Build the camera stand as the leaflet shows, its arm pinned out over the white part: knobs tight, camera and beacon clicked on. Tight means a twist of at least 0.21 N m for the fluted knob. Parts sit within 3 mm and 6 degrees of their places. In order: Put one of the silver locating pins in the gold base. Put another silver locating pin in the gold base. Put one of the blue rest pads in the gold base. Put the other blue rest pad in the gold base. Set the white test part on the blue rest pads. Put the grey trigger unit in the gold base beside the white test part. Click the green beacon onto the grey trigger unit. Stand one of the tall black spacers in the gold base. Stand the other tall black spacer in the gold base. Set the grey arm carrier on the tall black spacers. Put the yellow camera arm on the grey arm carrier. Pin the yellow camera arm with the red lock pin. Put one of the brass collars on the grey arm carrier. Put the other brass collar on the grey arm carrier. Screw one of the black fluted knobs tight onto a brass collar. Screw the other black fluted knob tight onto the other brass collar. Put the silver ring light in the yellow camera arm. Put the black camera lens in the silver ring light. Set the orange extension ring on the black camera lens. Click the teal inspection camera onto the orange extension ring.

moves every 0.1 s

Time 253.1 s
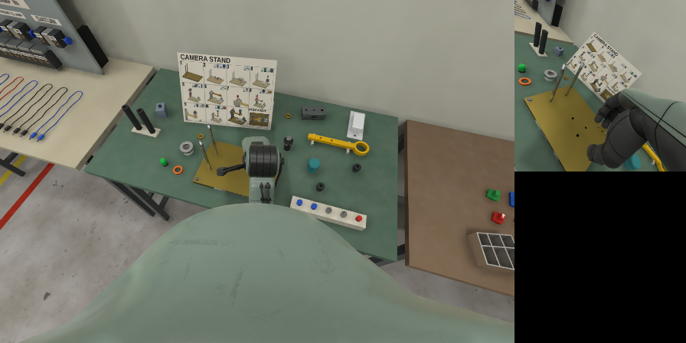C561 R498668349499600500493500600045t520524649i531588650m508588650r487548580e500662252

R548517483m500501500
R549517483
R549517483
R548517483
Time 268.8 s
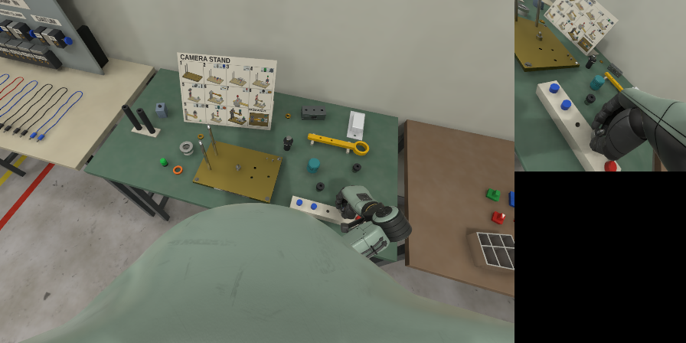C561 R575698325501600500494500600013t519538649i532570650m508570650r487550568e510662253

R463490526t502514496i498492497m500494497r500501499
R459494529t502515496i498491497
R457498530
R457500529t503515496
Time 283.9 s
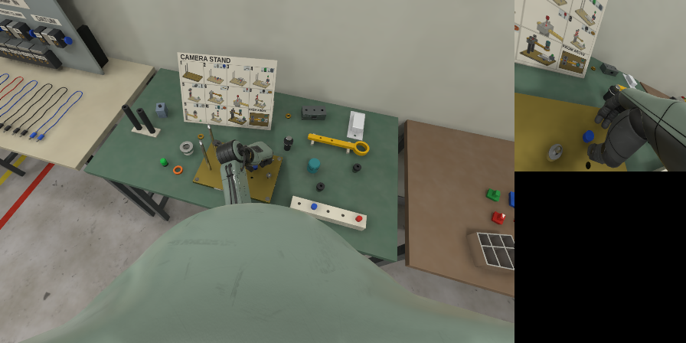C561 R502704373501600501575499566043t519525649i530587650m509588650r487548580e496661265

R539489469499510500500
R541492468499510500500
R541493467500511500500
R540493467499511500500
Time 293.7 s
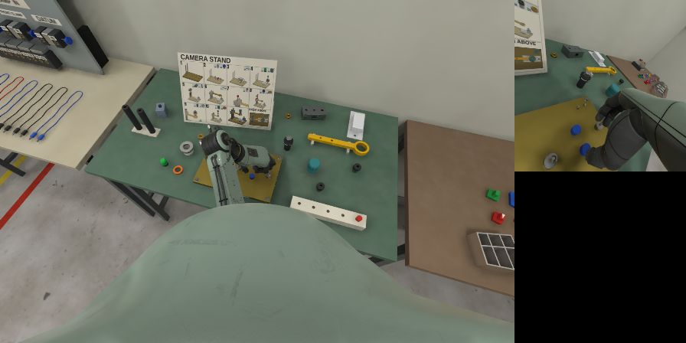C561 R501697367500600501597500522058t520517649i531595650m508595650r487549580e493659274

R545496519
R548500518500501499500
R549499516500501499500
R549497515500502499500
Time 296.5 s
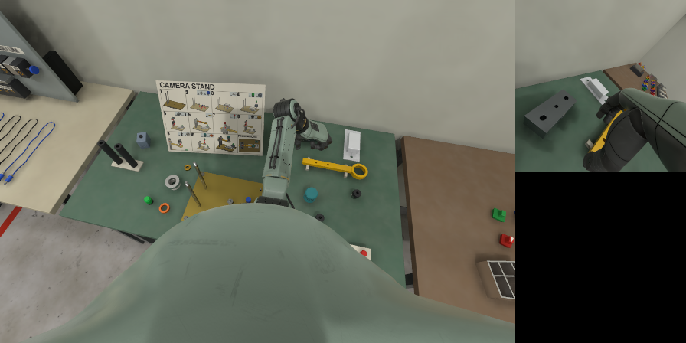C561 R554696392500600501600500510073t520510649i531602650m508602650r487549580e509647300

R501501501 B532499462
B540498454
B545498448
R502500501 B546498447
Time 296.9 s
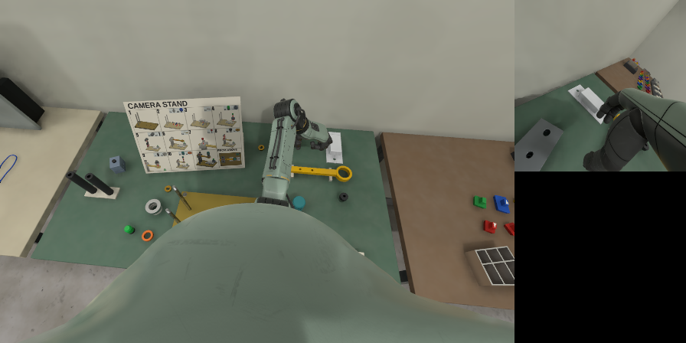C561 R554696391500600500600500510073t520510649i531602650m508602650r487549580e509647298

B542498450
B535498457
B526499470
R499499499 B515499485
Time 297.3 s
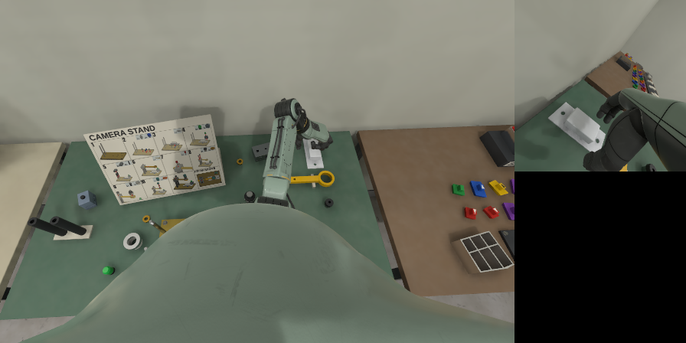C561 R554696391500600500600500510073t520510649i531602650m508602650r487549580e509647299

R497499499
hold
hold
hold
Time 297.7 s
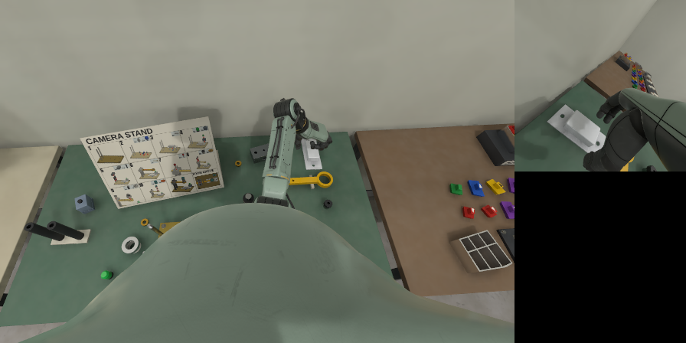C561 R554696392500600501600500510073t520510649i531602650m508602650r487549580e509647301

hold
hold
hold
hold
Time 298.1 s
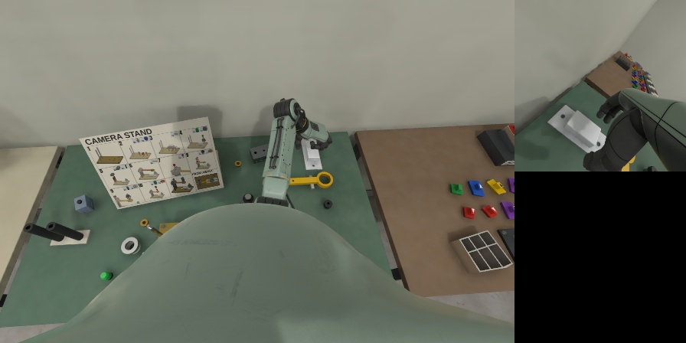C561 R554696391500600501600500510073t520510649i531602650m508602650r487549580e509647299

hold
hold
R509503505500502500500 B500500500
R517506509499503500500
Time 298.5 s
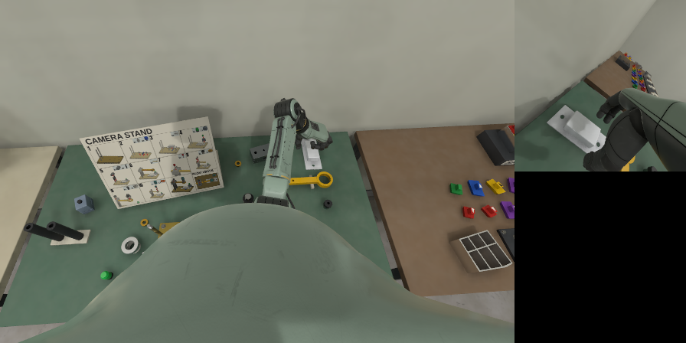C561 R556696392500600501600500509073t520510649i531602650m508602650r487549580e510647301

R517509509499503500500
R512510507500502500500
R507506503
hold
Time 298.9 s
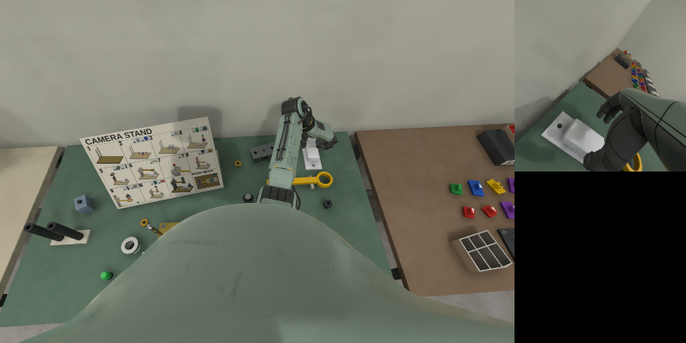C561 R561700395500600500600500506073t520510649i531602650m508602650r487549580e512643305

hold
hold
hold
hold
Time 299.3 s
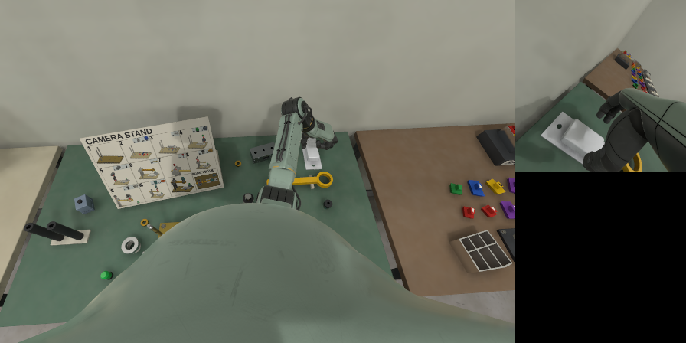C561 R561700395500600500600500506073t520510649i531602650m508602650r487549580e512643305

hold
R499506503500501500500t500503500i500498500m500498500
R498513505t500506500i500495500m500495500
R497519506t500506500i500495500
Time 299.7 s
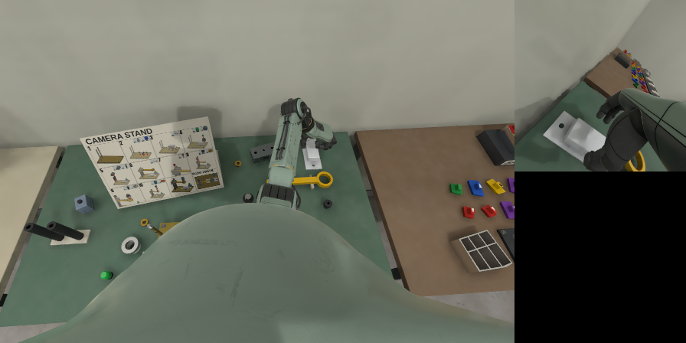C561 R561703396500600500600500505068t520513649i531600650m508600650r487549580e512642307

R498521505t500505500i500495500m500495500
R499518503t500504500i500495500m500495500
R500513500t500503500i500495500m500495500
R500506500t500503500i500495500m500495500
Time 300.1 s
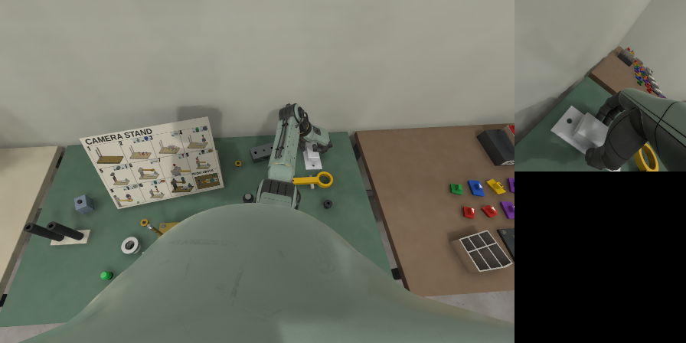C561 R560711398500600500600500505056t520518649i531593650m508593650r487549580e512640309

Rt500504500i500495500m500495500
Rt500504500i500495500m500495500
Rt500504500i500495500m500495500
Rt500499500i500495500m501500500
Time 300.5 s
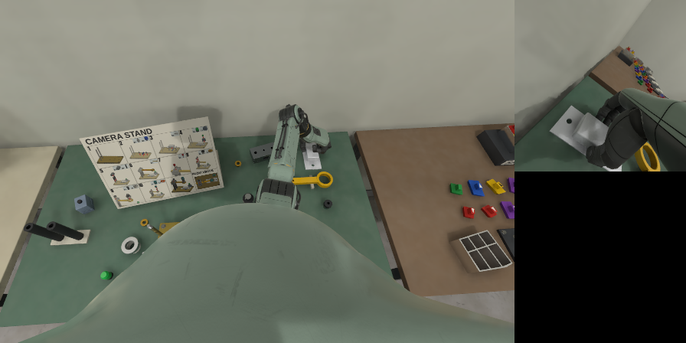C561 R560711398500600500600500505048t520521649i531588650m508588650r487549580e512640309

Rt500506499i500498499m500498499r500500499
Rt501514498i499496499m500495499r500500496
Rt501520497i499493499m499492498
Rt501518497i499492499r500500496
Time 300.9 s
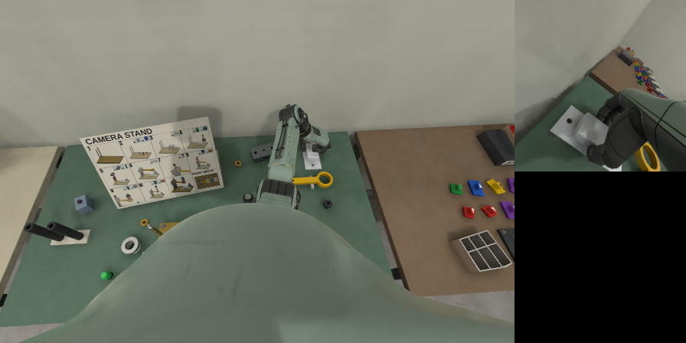C561 R560711398500600500600500505045t520524649i531588650m508588650r487549576e512640309

Rt501518496i499490498m500490497r500500497
Rr500500497
Rr500501497
Rr500501497
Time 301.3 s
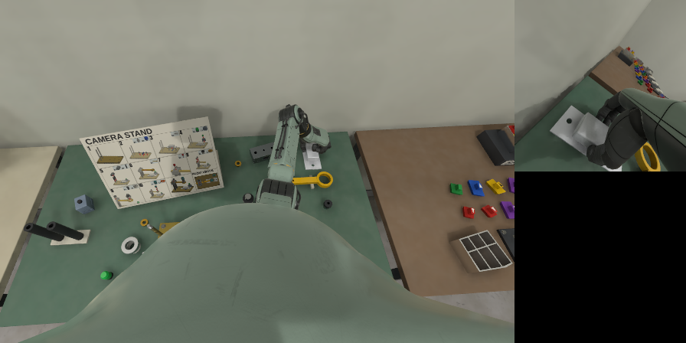C561 R560711398500600500600500505045t520523648i530587650m508587649r487549572e512640309

hold
Rr500501497
hold
R500498500
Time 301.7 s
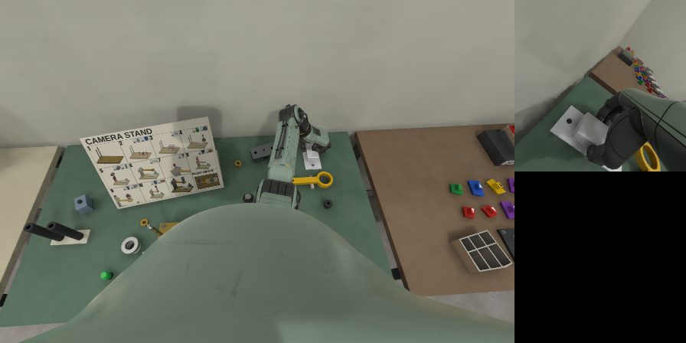C561 R560711398500600500600500505045t520523648i530587650m508587649r487550569e512640309

R497491499500499500500r500501498
R493483499500496500500
R484479498500491500500
R476478498500486500500
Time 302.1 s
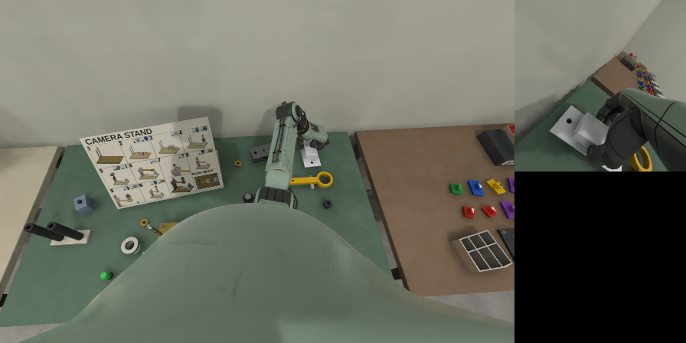C561 R555704397500600500599500515045t520523648i531587650m508587649r487551567e510643305

R471480497500483500500
R470482498500482500500
R469485498500483500500
R469485498500483500500
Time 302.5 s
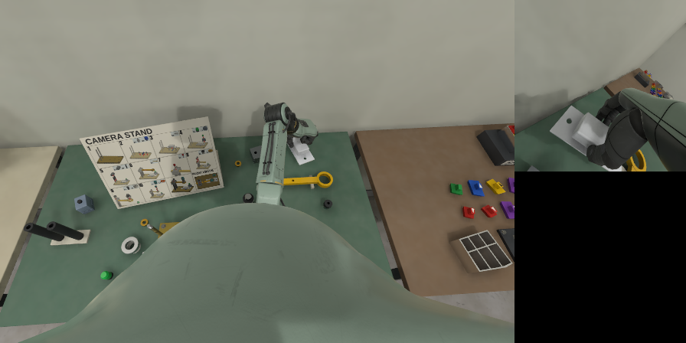C561 R542696396501600500591499540045t520523648i530587650m508587649r487551567e506650296

R468486499500482501500
R468487499500482501500
R467488499500483500500
R467489499500483500500
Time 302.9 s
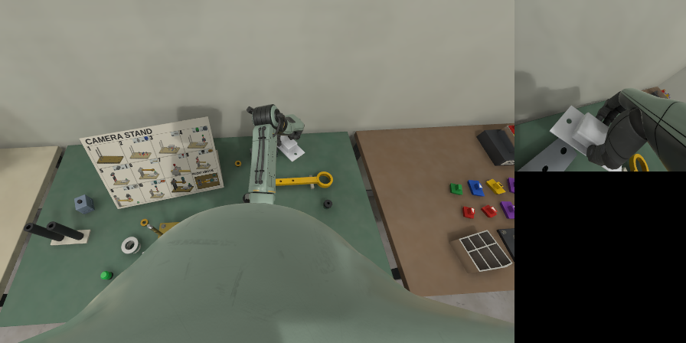C561 R527691396501600501577499564045t520523648i530587650m508587649r487551567e502653290

R466491499499482501500
R466491499499482501500
R467493499500483501500
R469495499500485501500
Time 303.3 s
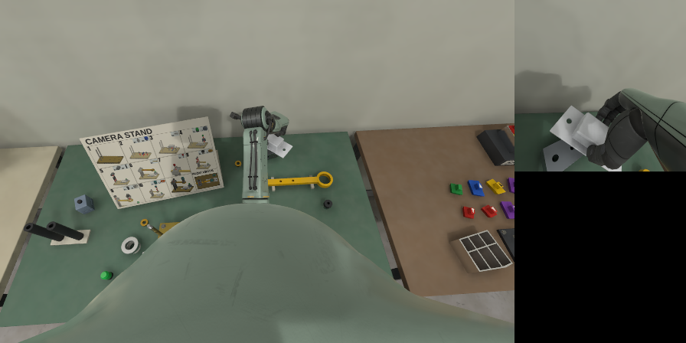C561 R512687395500600500558500582045t520523648i530587650m508587649r487551567e499655286

R476496500500488500500
R485497500500492500500
R492499500
hold
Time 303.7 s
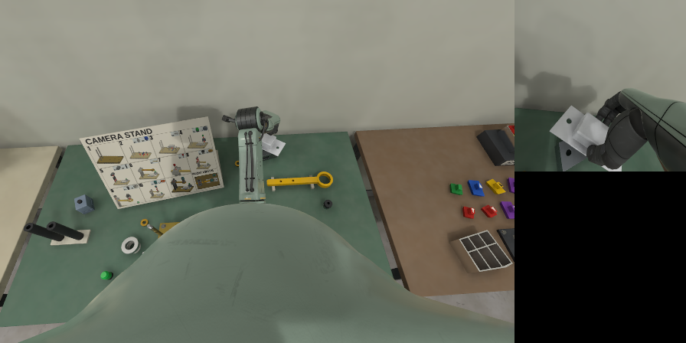C561 R506687396501600500549500587045t520523648i530587650m508587649r487551567e498655285

R501499500500500501500
R501499500
hold
hold
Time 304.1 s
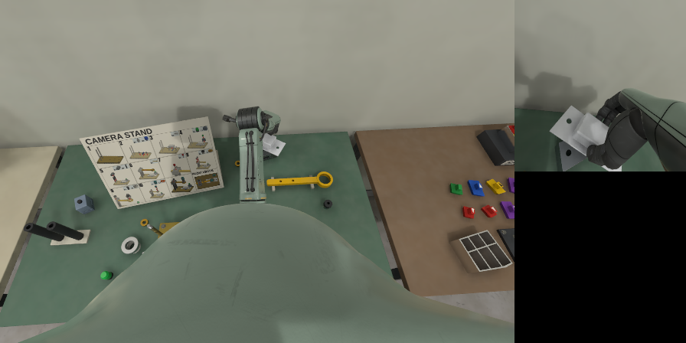C561 R506687396500600500549500587045t520523648i530587650m508587649r487551567e498655285

B497500495
B492500487
B486500477
B480501467
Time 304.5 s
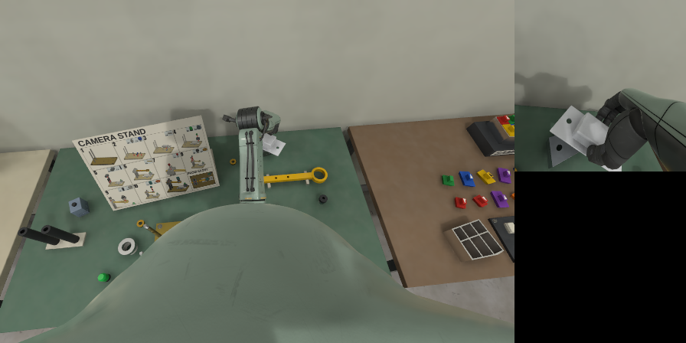C561 R506687395500600500549500587045t520523648i530587650m508587649r487551567e498655285

R502498498 B475501458
B471501453
B467502447
R500499499 B463502441
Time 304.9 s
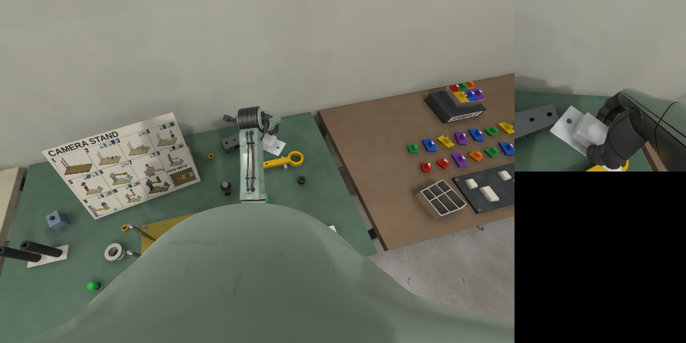C561 R507687395500600500549500587045t520523648i530587650m508587649r487551567e497655286

B461502439
B460502437
R500499499 B460502436
B461503437
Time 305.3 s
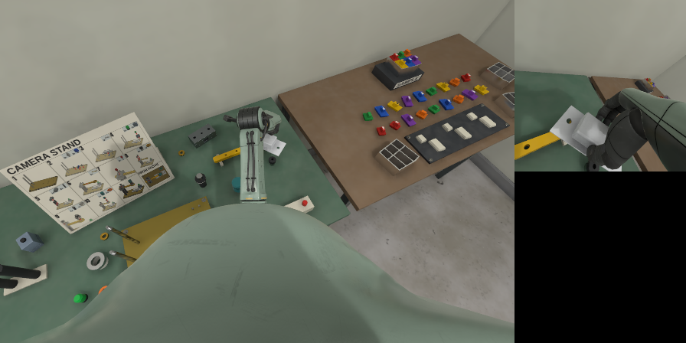C561 R507687396500600500549500587045t520523648i530587650m508587649r487551567e496655287

B462502439
B464502444
B467502448
B470502453
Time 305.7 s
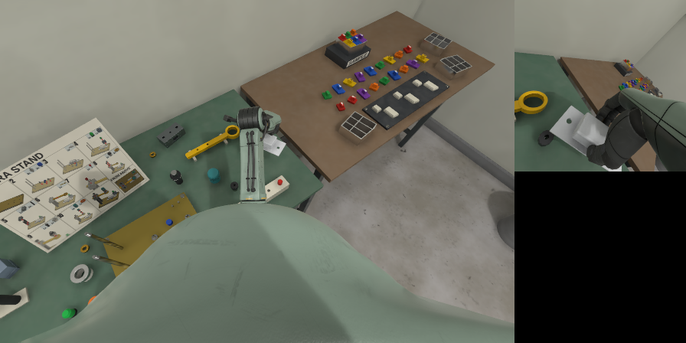C561 R507686396500600500549500587045t520523648i530587650m508587649r487551567e497655287

R499500501 B475501462
B480501470
R498500501 B486501478
B492501487
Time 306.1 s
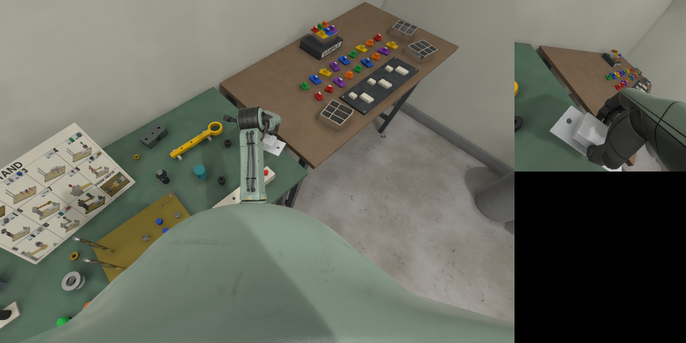C561 R507686396500600500549500587045t520523648i530587650m508587649r487551567e498655286

R498500501 B496501497
B492500507
B482500518
B471500528
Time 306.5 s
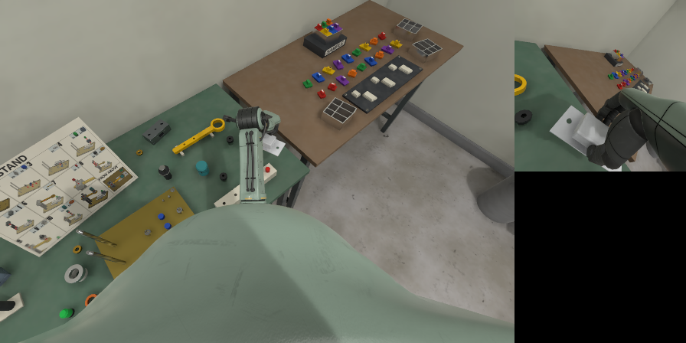C561 R506687395500600500549501587045t520523648i530587650m508587649r487551567e499655284

R499496495 B461499539
B453498548
B447498551
R500499500 B445498553
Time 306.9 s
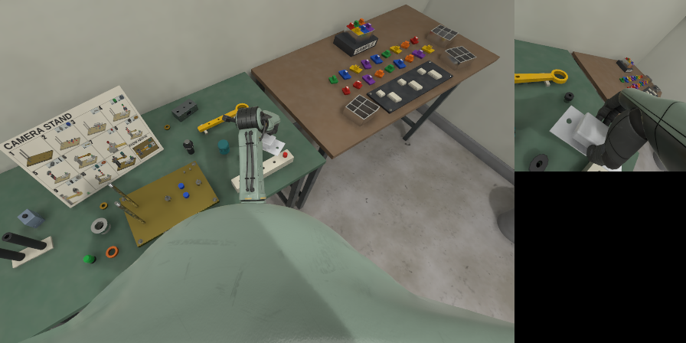C561 R506687395500600500549500587045t520523648i530587650m508587649r487551567e499655288

B444497555
B446497553
B450498547
B456498541
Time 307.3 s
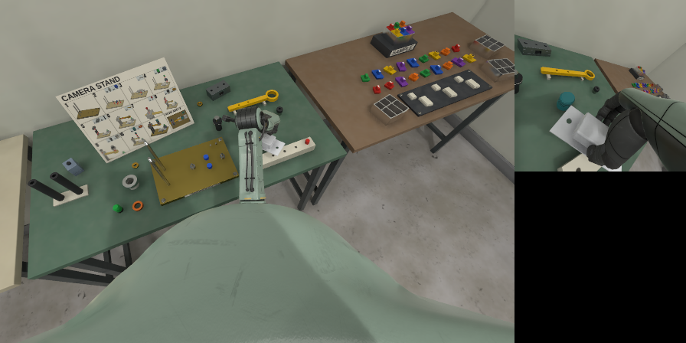C561 R506686396500600500549500587045t520523648i530587650m508587649r487551567e499655288

B465499534
B476499523
B487499512
R502501503
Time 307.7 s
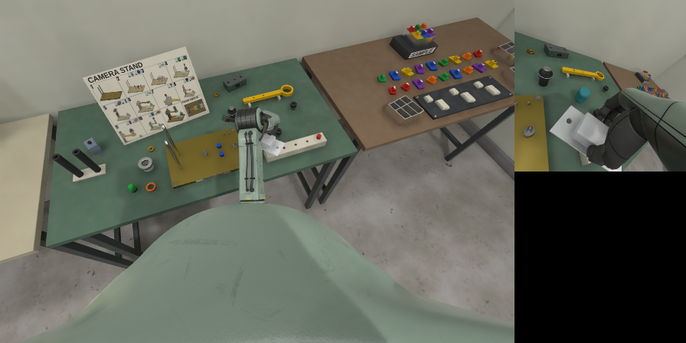C561 R506686396500600501549499587045t520523648i530587650m508587649r487551567e498655286

hold
hold
hold
hold
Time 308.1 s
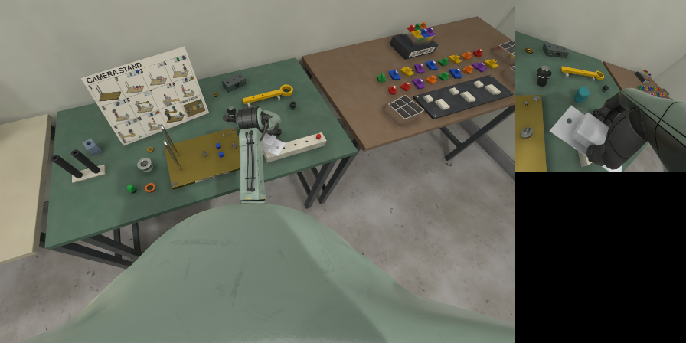C561 R506687396500600500549500587045t520523648i530587650m508587649r487551567e498655285

hold
hold
hold
R493499501500497500500 B500500500
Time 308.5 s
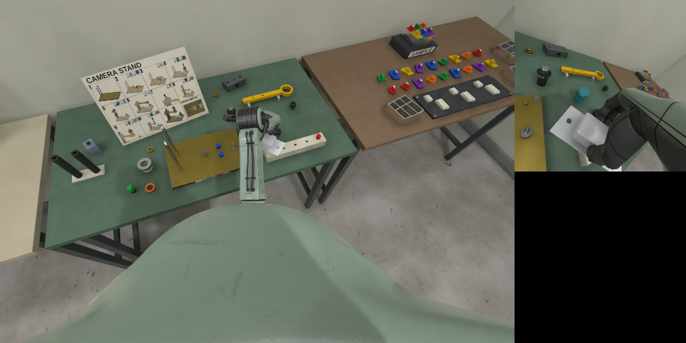C561 R506687396500600500549500587045t520523648i530587650m508587649r487551567e498655285

R486498501500493500500
R477499502500489500500
R471500503500485500500
R468501504500484500500
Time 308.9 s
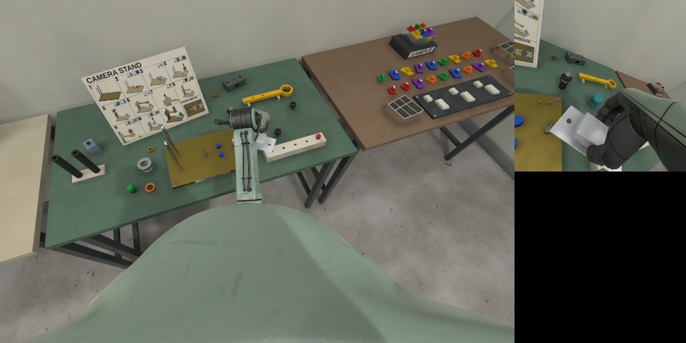C561 R495687397500600500531500595045t520523648i530587650m508587649r487551567e497655285

R467501504500484500500
R467502503500483500500
R468503502500483501500
R469504502500483501500
